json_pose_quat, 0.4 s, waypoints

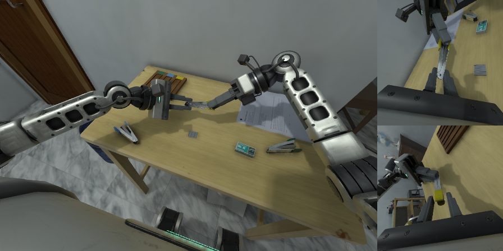R 462 53 80, -33 76 -56, 69 -21 -69, 31. L 459 136 62, 53 -72 -44, -72 -11 -68, 16. Base. Head 18 52. Camera 111 23 420, 58 18 -79, 30 -95 0
{"right": {"position": [0.462, 0.053, 0.080], "rotation": [0.468, -0.776, -0.421, -0.039], "gripper": 0.031}, "left": {"position": [0.459, 0.136, 0.062], "rotation": [0.018, 0.526, -0.667, 0.527], "gripper": 0.016}, "base": [0.000, 0.000, 0.000], "head": [0.306, 0.913]}

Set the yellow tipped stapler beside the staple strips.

{"right": {"position": [0.462, 0.052, 0.080], "gripper": 0.012}, "left": {"rotation": [0.019, 0.526, -0.667, 0.528], "gripper": 0.032}}
